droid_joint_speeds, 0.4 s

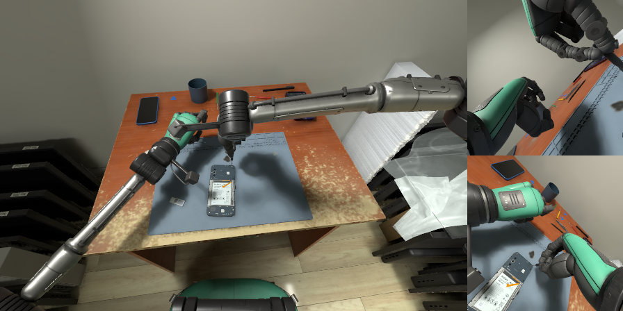R joints 99 25 -104 110 51 -76 85, 475 12 846, -6 -8 -100, 99 13 -7, 0, tips 13 38 125, 21 48 122, 4 54 122, -9 33 67, -19 34 62. L joints 15 30 -27 103 -3 -7 23, 590 99 824, 73 -26 -63, -52 38 -76, 10, tips 17 -29 107, 18 -65 108, 6 -43 74, -10 -40 66, -21 -40 60. Torso joints 216. Base. Head 0 44. Camera 148 0 1257, 60 0 -80, 0 -100 0

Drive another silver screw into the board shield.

[-0.05, -0.17, 0.05, -0.16, 0.08, -0.37, 0.53, 1.00, 0.000, 0.000, 0.000, 0.000, 0.000, 0.000, 0.000, 0.000, 0.000, 0.000, 0.000, 0.000, 0.000, 0.000, 0.000, 0.00, 0.00, 0.00, 0.00, 0.00, 0.00, 0.00, 0.89, 0.000, 0.000, 0.000, 0.000, 0.000, 0.000, 0.000, 0.000, 0.000, 0.000, 0.000, 0.000, 0.000, 0.000, 0.000, 0.001, 0.000, 0.000, 0.000, 0.00, 0.00]
